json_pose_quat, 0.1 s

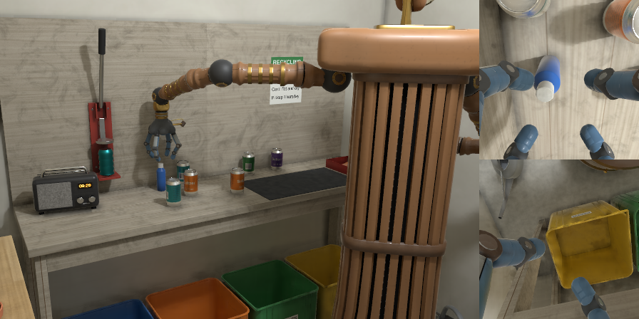R 505 -98 -4, 0 0 -100, 34 94 0, 50, tips 0 -35 179, 146 0 158, 0 35 179, -146 0 157. L 231 1020 178, 0 0 -100, -9 -100 0, 81, tips 0 50 178, 50 0 178, 0 -50 179, -50 1 179. Base. Camera -1825 314 739, 95 16 -26, 16 -99 1
{"right": {"position": [0.505, -0.098, -0.004], "rotation": [0.001, -0.172, -0.985, 0.001], "gripper": 0.050, "thumb": [0.000, -0.035, 0.179], "index": [0.146, 0.000, 0.158], "middle": [0.000, 0.035, 0.179], "ring": [-0.146, 0.000, 0.157]}, "left": {"position": [0.231, 1.020, 0.178], "rotation": [0.000, -0.999, 0.045, 0.001], "gripper": 0.081, "thumb": [0.000, 0.050, 0.178], "index": [0.050, 0.000, 0.178], "middle": [0.000, -0.050, 0.179], "ring": [-0.050, 0.001, 0.179]}, "base": [0.000, 0.000, 0.000]}

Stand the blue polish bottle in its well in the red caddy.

{"right": {"rotation": [0.000, -0.172, -0.985, 0.001], "gripper": 0.049, "thumb": [0.000, -0.034, 0.179]}, "left": {"position": [0.245, 1.033, 0.168], "rotation": [-0.001, -0.999, 0.044, 0.001], "index": [0.049, 0.000, 0.178]}}
